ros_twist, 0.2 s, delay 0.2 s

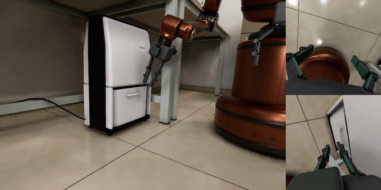R 359 -506 267, 1 -39 -92, 2 -92 39, 29. L 353 -9 351, 0 0 -100, 0 -100 0, 138. Camera 1029 -55 335, -80 -58 -17, -59 81 3

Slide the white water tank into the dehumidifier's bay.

finished: true
